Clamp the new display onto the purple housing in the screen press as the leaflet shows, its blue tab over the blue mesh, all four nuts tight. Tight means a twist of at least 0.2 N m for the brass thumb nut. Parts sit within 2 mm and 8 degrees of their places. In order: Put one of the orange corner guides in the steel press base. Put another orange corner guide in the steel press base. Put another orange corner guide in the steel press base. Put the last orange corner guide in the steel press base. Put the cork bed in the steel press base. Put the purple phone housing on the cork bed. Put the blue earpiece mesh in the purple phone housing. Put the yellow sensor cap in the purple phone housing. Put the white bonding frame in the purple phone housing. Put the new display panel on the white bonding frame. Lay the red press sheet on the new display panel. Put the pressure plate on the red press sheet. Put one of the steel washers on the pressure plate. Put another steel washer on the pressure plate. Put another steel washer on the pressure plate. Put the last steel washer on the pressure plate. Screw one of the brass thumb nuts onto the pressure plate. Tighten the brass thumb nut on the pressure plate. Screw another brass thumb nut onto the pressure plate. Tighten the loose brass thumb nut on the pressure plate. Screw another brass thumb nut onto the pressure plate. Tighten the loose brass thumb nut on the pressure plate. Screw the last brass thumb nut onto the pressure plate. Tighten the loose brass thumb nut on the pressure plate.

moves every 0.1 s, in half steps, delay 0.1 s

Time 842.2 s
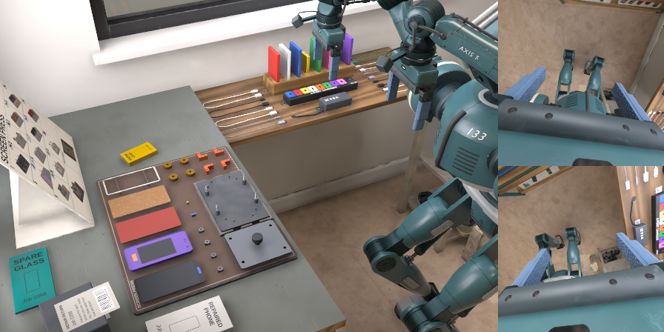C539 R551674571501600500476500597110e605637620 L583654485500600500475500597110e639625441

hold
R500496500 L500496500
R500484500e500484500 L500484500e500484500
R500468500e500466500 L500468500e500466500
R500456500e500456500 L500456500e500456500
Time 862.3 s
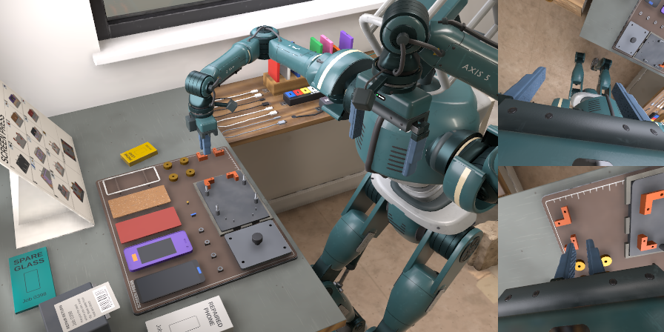C539 R466725543501600500540499409019e511667603 L553628415500600500444499583110e618605399

hold
R500500500
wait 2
R500502500
R500510498
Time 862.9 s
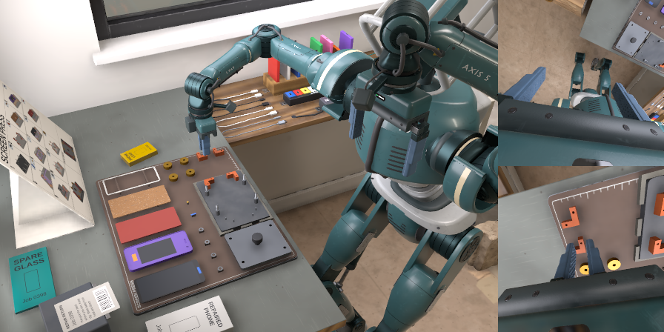C539 R465726544501600500540500409019e512667604 L552628415500600500444499583110e618605399

R500518498
R500522500
R500522502
R500512500
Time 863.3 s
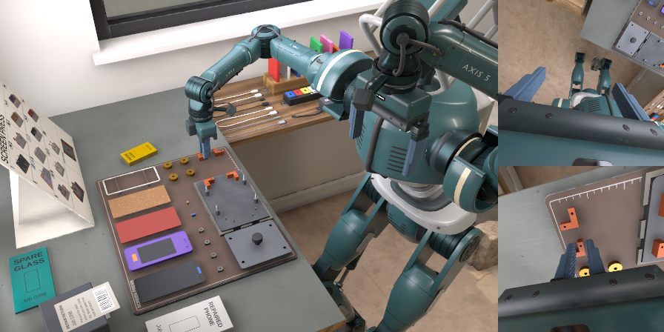C539 R465730544501600500540500409019e511667603 L552628415500600500444499583110e618605399

hold
hold
R500500500
R500500500500500500481
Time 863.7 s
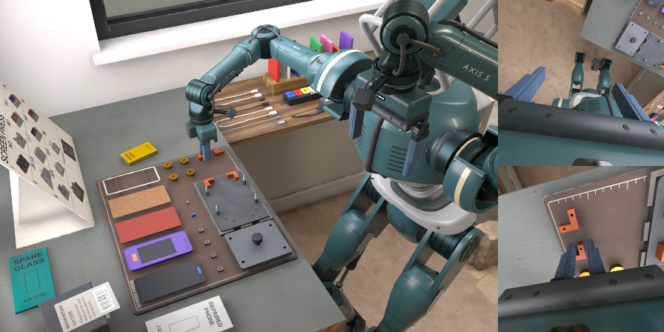C539 R465731544501600500540500409019e511667603 L552628415500600500444499583110e618605399

hold
hold
hold
R500496500
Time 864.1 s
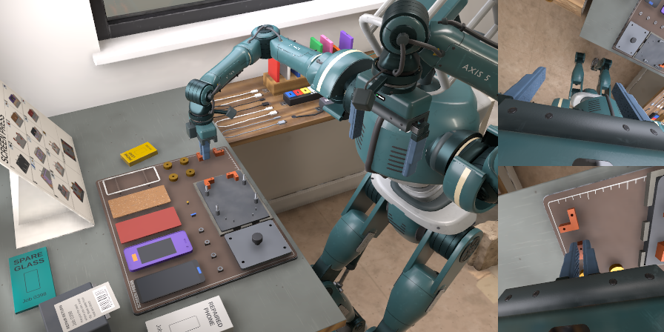C539 R465731544501600500540500409008e511667603 L552628415500600500444499583110e618605399

R502476496500492500500
R509454489500478500500
R527440458500454500500
R547440425502434500500
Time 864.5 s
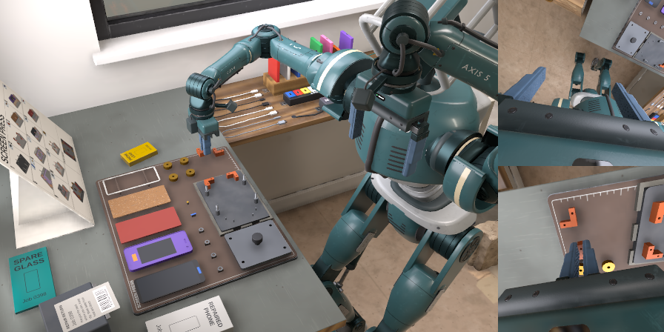C539 R468722540501600500557499418008e510667603 L552628415500600500444500583110e618605399

R561456404502426500500e449518456
R565474396500424498500e442520442
R567488392500424498500e437526428
R569496390500424498500e435528418
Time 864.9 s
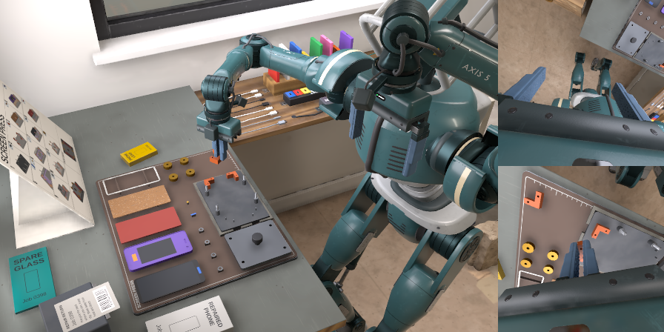C539 R482715518501600501592500462008e498672590 L552628415500600500444500583110e618605399

R567500390500424498500
R567504392498426500500
R567516394498426500500
R560530406498430500500e467514400
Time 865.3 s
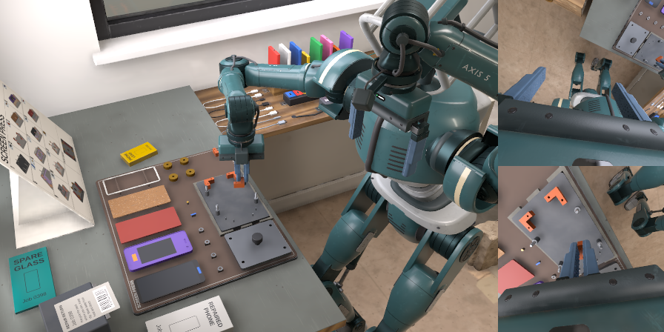C539 R497716494500600501598500518008e486678567 L552628415500600500444500583110e618605399

R536542440500452498500e482502441
R511544479498480500500e499508484
R500530498498494500500e504510502
R500512502e502504502
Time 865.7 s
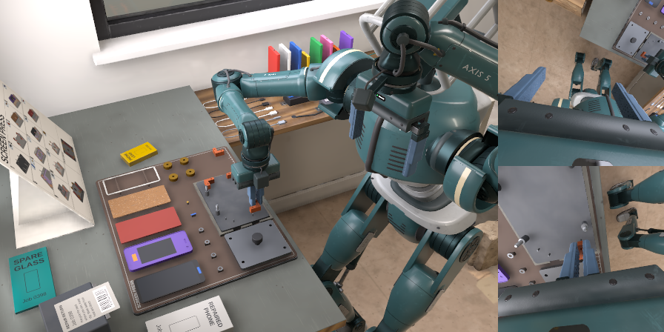C539 R502724487500600501591499541008e484680559 L552627415500600500444500583110e618604399

Re500498502
hold
hold
hold
R498504500
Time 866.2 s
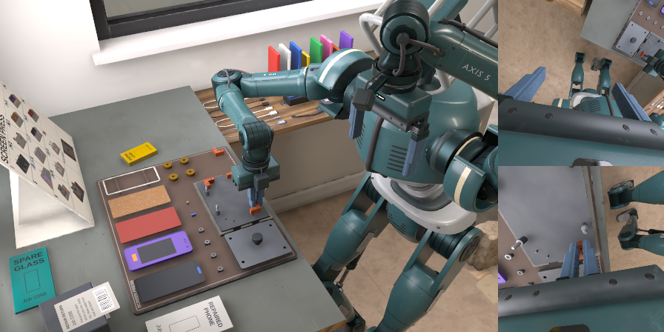C539 R502725487501600501591499541008e484680559 L552628415500600500444500583110e618605399

R498508502
R500510502
R500508500
R500512500500500498500
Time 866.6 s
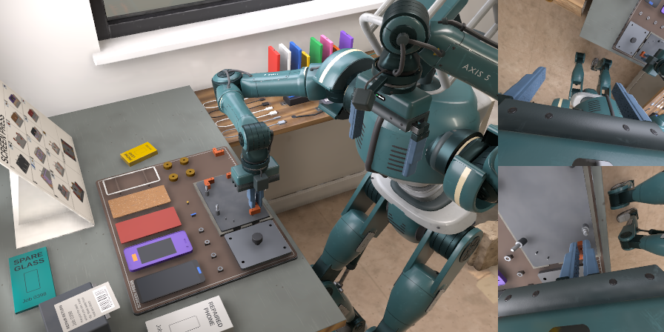C539 R502726487500600500591499540008e484680560 L553628415500600500444499583110e618605399

R500510500
hold
hold
hold
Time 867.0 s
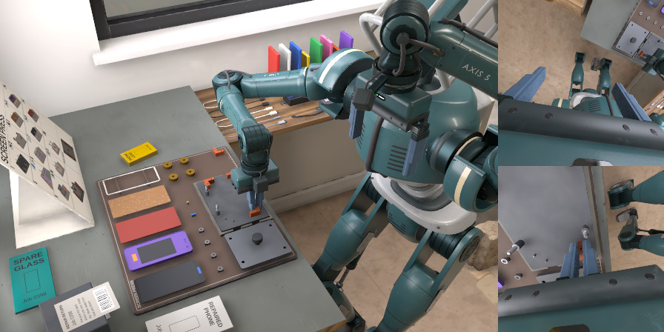C539 R502728487501600500591499540008e484681560 L552628415500600500444499583110e618605399

R500502500500500500511
hold
hold
hold
R500486500
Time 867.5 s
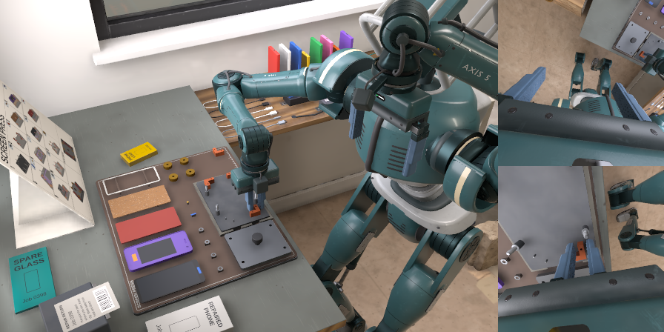C539 R502728487501600500591499540019e484681560 L552628415500600500444499583110e618605399

R500462500
R498438506
R493418516
R481426545e507446545
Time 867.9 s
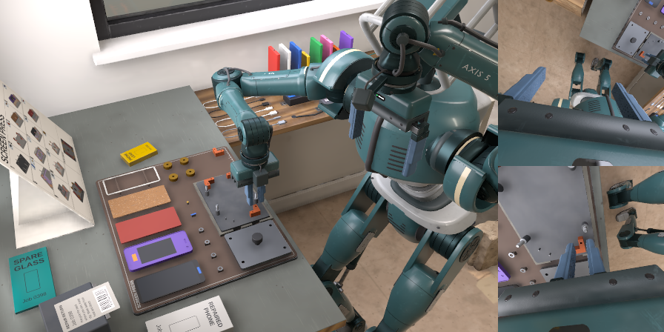C539 R502718488501600500591499540019e483676560 L552628415500600500444499583110e618605399

R462464584e528460592
R451494609e550480622
R448502615
R448502615
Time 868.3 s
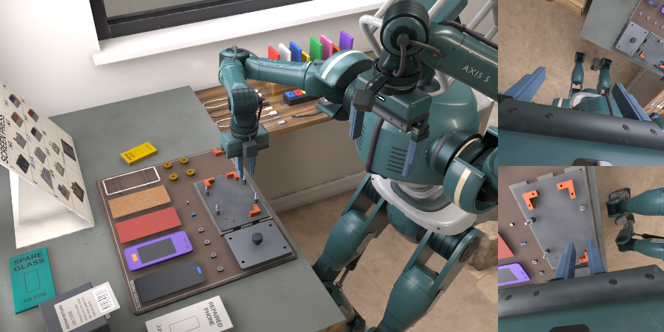C539 R493711507501600500592499540019e493669584 L552627415500600500444499583110e618605399

R448502615
R448506615
R448514613
R449530609
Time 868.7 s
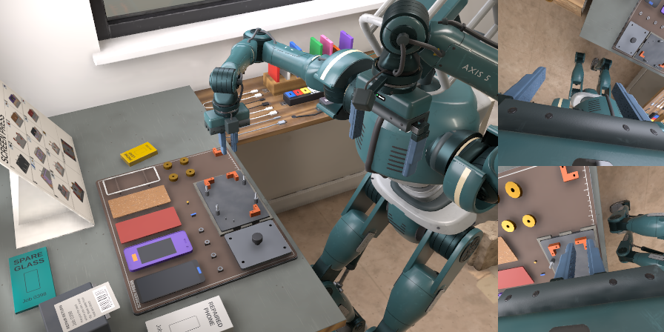C539 R481712532502600500592499540019e510666603 L552628415500600500444499583110e618605399

R451548601
R463558578
R481554543
R493538516
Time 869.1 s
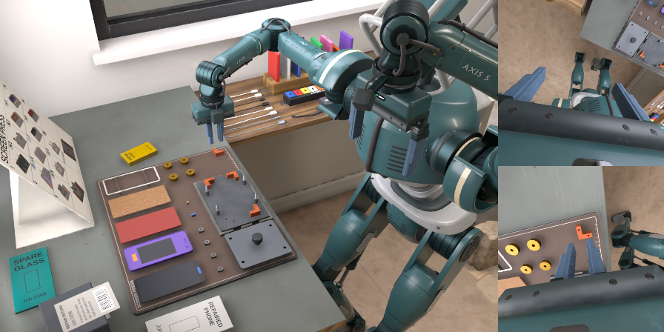C539 R472722551502600500592498540019e520663609 L552628415500600500444499583110e618605399

hold
R500502500
hold
hold
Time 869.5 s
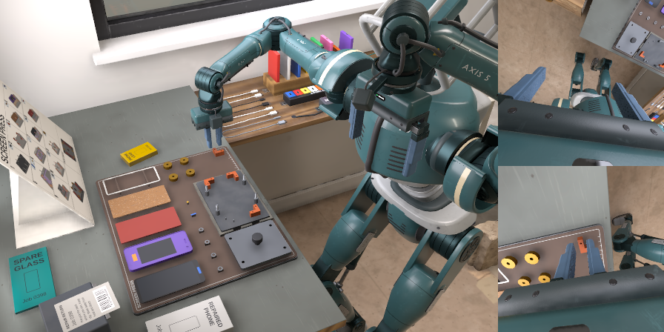C539 R472726552501600500591499540019e520663609 L552628415500600500444499583110e618605399

R500510498
R500520498500502502500
R500524500
R500520500500500500500
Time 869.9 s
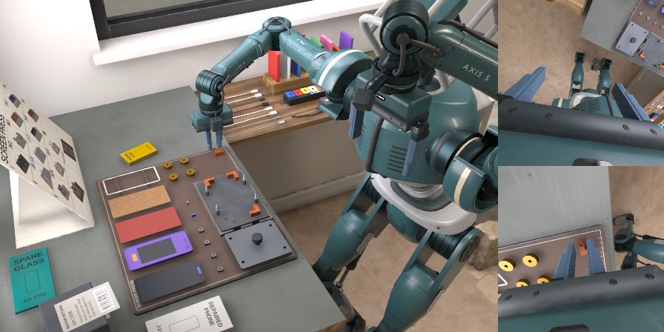C539 R472729551501600500592499539019e520663609 L552628415500600500444499583110e618605399

R498512500
hold
hold
hold
R500500500500500500481
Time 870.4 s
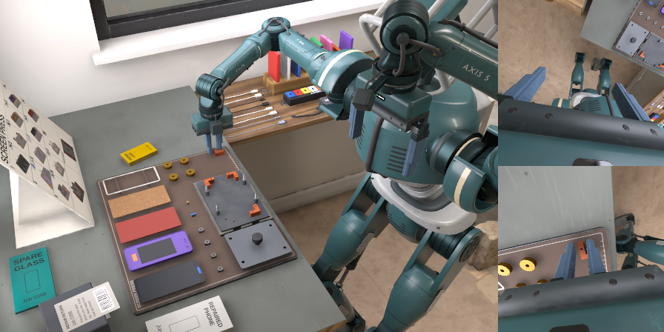C539 R472731551501600500592499540019e519664609 L552628415500600500444500583110e618605399

hold
hold
R500496500
R502476496
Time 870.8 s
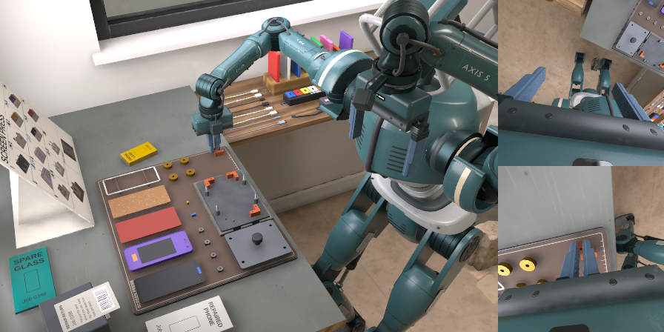C539 R472731552501600500592499540008e519664609 L552628415500600500444500583110e618605399

R503454486
R507440454
R511436419
R515450395
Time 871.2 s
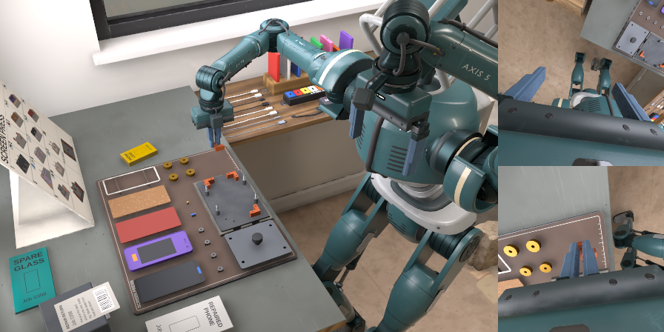C539 R473719542500600500592499540008e514665605 L553628415500600500444500583110e618605399

R518470385
R518486379e417522420
R518492377e422518411
R516496377e428516401
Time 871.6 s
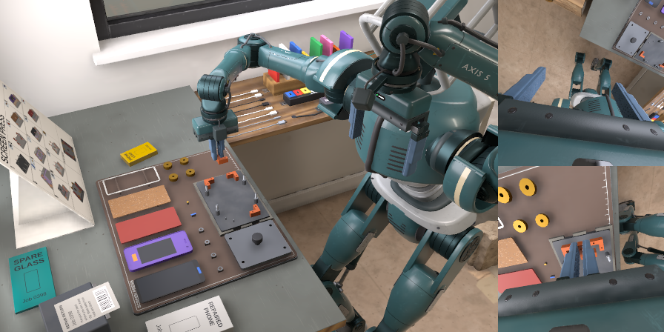C539 R477714516501600501592499540008e496670588 L552628415500600500444500583110e618605399

R518500377e437512394
R518500377e446512384
R518504381
R515522399
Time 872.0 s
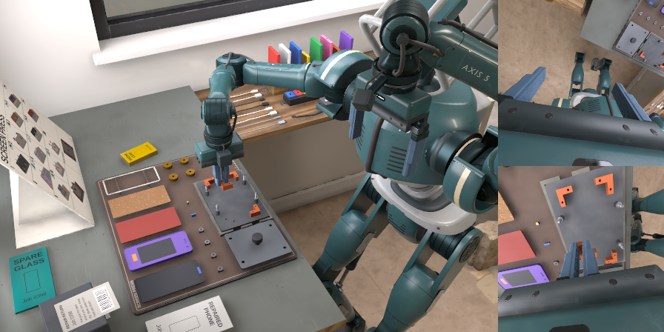C539 R481714489501600501592499540008e484673563 L552628415500600500444499583110e618605399

R509540424
R505550458
R501548488
R500530500
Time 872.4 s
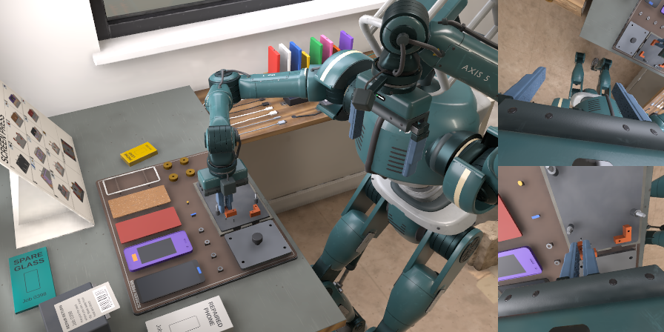C539 R483724478501600501592499540008e482678553 L552628415500600500444499583110e618605399

hold
hold
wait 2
R500504502
R498508502
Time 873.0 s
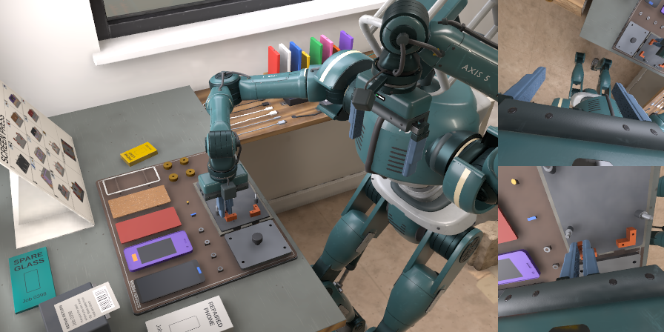C539 R483725479501600500592499540008e482678554 L552628415500600500444499583110e618605399

R498510500
R500510500
R500512500
R500510500
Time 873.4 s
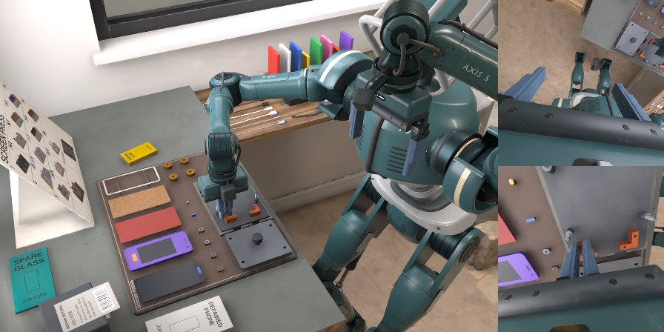C539 R483727479501600501592499540008e482679554 L552628415500600500444499583110e618605399

hold
hold
hold
R500500500
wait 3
R500500500500500500511
